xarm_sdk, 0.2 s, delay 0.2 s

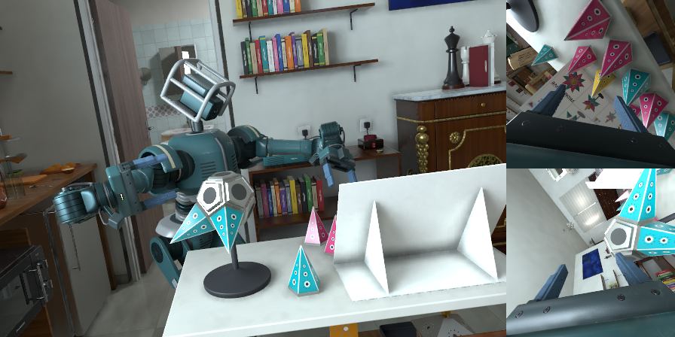R 468 -468 321, 41 91 11, -21 21 -95, 88. L 590 76 165, 48 -50 -73, 28 87 -41, 88. Base. Camera 1257 -994 512, -68 70 -21, 73 67 -12
right.set_servo_cartesian([467.9, -467.9, 320.9, -83.6, 16.1, -22.3])
right.set_gripper_position(682)
left.set_servo_cartesian([590.0, 75.7, 164.6, -150.6, 33.6, 179.3])
left.set_gripper_position(683)
base.move(0.0, 0.0, 0.0)

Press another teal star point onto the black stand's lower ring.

right.set_servo_cartesian([466.8, -468.6, 322.1, -83.4, 16.2, -22.1])
left.set_servo_cartesian([628.0, 150.0, 139.9, -167.5, 41.4, 171.9])
